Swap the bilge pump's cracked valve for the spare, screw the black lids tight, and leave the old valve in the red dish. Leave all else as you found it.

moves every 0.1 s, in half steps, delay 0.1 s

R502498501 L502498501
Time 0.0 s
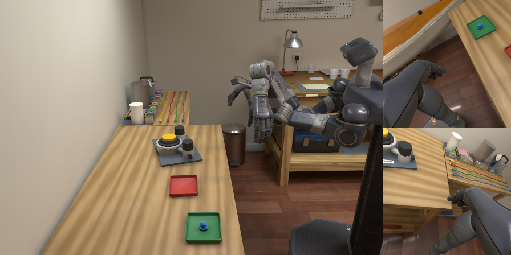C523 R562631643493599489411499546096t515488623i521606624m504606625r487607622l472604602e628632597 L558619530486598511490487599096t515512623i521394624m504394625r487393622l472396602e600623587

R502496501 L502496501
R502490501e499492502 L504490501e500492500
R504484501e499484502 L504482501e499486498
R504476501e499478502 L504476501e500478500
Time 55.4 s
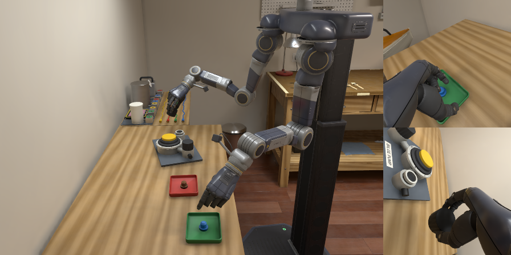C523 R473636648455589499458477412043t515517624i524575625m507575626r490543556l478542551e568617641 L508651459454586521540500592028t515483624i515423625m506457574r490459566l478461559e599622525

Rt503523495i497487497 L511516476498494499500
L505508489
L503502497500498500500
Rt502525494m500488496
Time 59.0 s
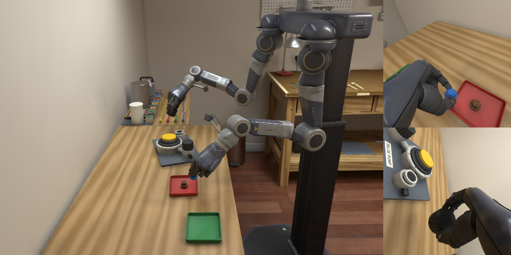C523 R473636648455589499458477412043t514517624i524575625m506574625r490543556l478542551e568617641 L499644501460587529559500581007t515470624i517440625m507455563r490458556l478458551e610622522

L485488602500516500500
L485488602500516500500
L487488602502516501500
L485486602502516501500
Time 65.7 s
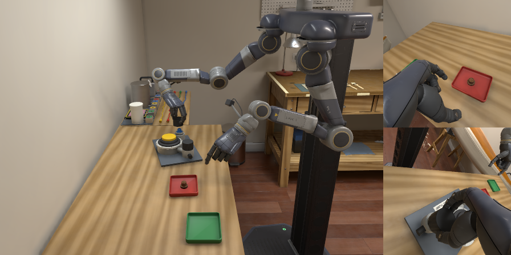C523 R481638617501600500575500434043t515517624i523575625m506574626r490543556l478542551e532591640 L521634505463588530563500578048t516496624i516411626m506457574r490460565l479461559e631617511

R506500485499478502500t501529493i498485497m501486496e490484499 L513498466498494499500
Rt502530492i498484497m501485495e494492500 L508498486
R502498499498498499500t502529492i498485497m500486495
Rt501523495i498488498m500489497 L502500501
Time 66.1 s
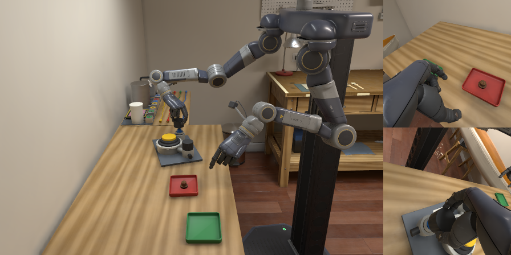C523 R482639615500600500582500442043t514517624i524575625m507574626r490543556l478542551e531590640 L522634500463588529561500579048t516496624i516411626m506457574r490460565l479461559e632617511

hold
hold
hold
R504504501 L502498501
R504512501t502525494i498487497m500488496
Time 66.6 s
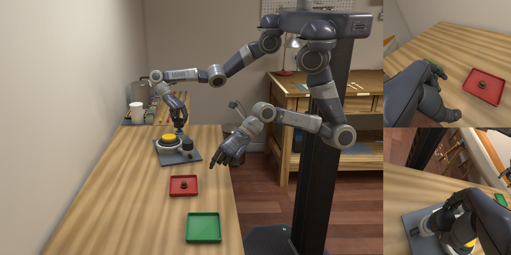C523 R482639615500600500582500442043t514517624i524575625m507575626r490543556l478542551e531590640 L522634500463588528561500579048t516496624i516411626m506457574r490460565l479461559e632617511

R504522501t503528493i498485497m500486495
R504528501t503531492i498484497m500485495
R502530501t503532491i498483496m500484495
R502530501
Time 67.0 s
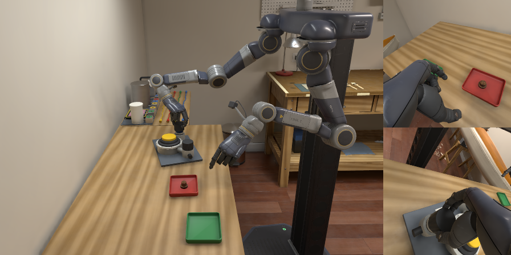C523 R482645615501600500582499442043t514517624i524575625m507574625r490543556l478542551e531590639 L522634500463588528561500579048t516496624i516411626m506457574r490460565l479461559e632617511

R502524501
R504516499
R502512499t502529493i497485497m500486496
R502514499502502501500t503532491i497484496m500485495
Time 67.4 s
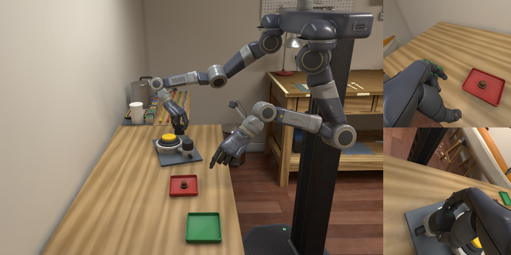C523 R482648615500600499582500442043t514516624i524574625m507574625r490543556l478542551e531590638 L522634500463588528561500579048t516496624i516411626m506457574r490460565l479461559e632617511

R501514498502510501500t503533491i497484497
R501514498500522500500m500486496
R502512501500536500500
R502512501500550500500
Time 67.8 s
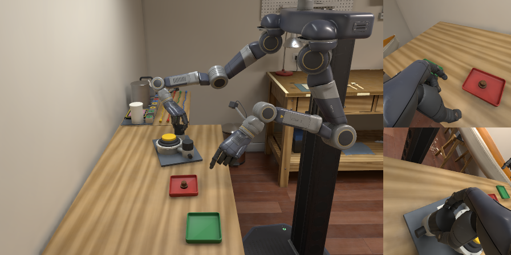C523 R482648615500600500572500430043t515516624i524575625m507574625r490543556l478542551e534593640 L522634500463588529561500579048t516496624i516411626m506457574r490460565l479461559e632617511

R502514501500568500500
R502514499500582500500
R502514499500598500500i499484496m499485495
R502514501500612500500
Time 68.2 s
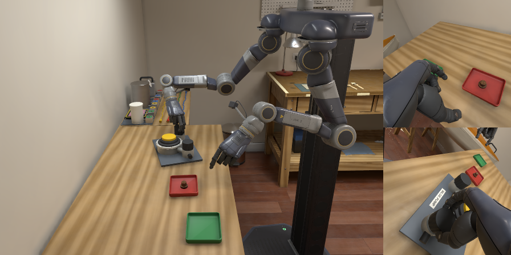C523 R482648615500600500521500402043t515516624i524574625m507573625r490543556l478542551e547605643 L522634500463588528561500579048t516496624i516411626m506457574r490460565l479461559e631617511

R502512501500620500500
R504512501501622498500
R504512501499622498500
R504512499500620500500
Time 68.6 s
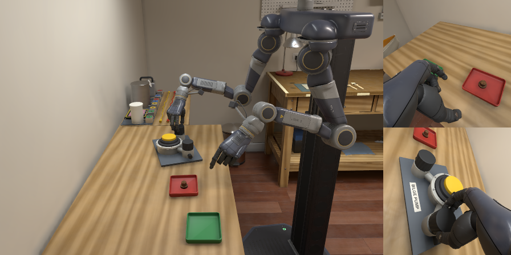C523 R481648615500600500436500423042t513516624i525573625m506573624r490543556l478542551e569618635 L522634500463588528561500579048t516496624i516411626m506457574r490460565l479461559e631617511

R504512499500616500500
R504510499498610499500t506533492i497486498e558514456
R504512499499608498500e535508454
R506512500501606498500e514504456
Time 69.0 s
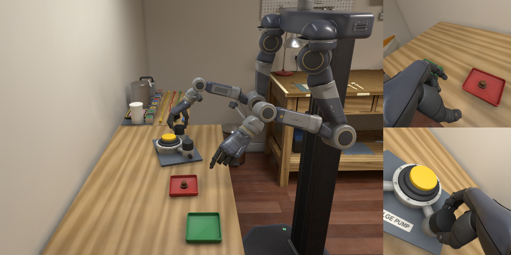C523 R481648615500600500400500496042t513516624i524574625m506574624r490543556l478542551e580622626 L522634500463588528561500579048t516496624i516411626m506457574r490460565l479461559e631617511

R506512500501606498500e493498463
R506512500501608498500e468492466
R504512499501612498500
R505512497501616498500t506532491i498484496
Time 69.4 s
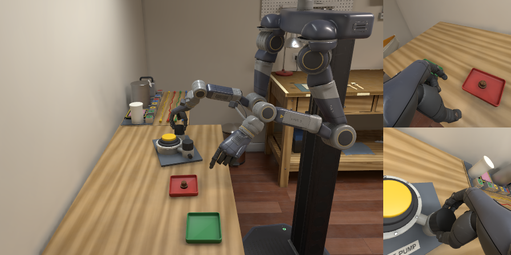C523 R482648616500600499421500561042t513517624i524575625m506574625r490543556l478542551e577621620 L522634500463588528561500579048t516496624i516411626m506457574r490460565l479461559e631617511

R505510497501612498500
R505510497501594498500
R505510497501568498500
R505510497501534498500
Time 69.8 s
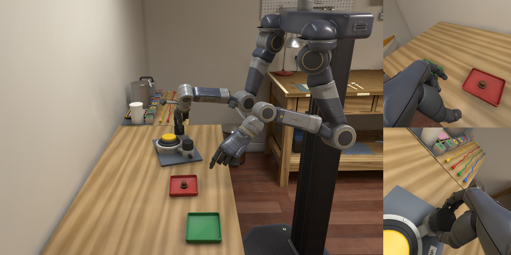C523 R482648616499600501488499599042t514518624i524575625m506575625r490543556l478542551e560614609 L522634500463588528561500579048t516496624i516411626m506457574r490460565l479461559e631617511

hold
hold
R502510499
R500500500500500500500
hold
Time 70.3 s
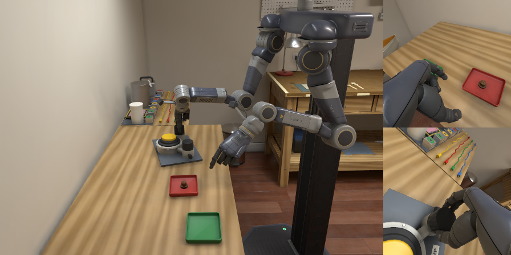C523 R482648615499600501492499600042t515518624i524575625m506575625r490543556l478542551e559613608 L522634500463588528561500579048t516496624i516411626m506457574r490460565l479461559e631617511

hold
hold
R502498501
hold
hold
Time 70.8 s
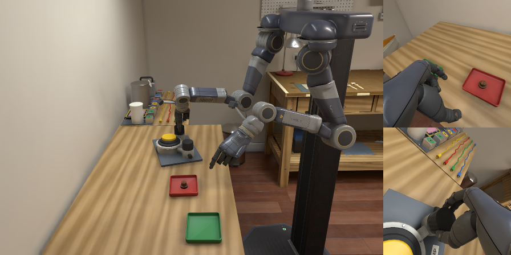C523 R482648615500600501492499600042t515518624i524575625m506575625r490543556l478542551e559613609 L522634500463588528561500579048t516496624i516411626m506457574r490460565l479461559e632617511

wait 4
Rt503531492i497482496m500483495
Rt503528493i497484497m500485496
R502504501t501513498i499493499m500493498
R502510499498500499500t500499500i501500500m500501500
R502510499499498498500t500499500i501502500m500502500
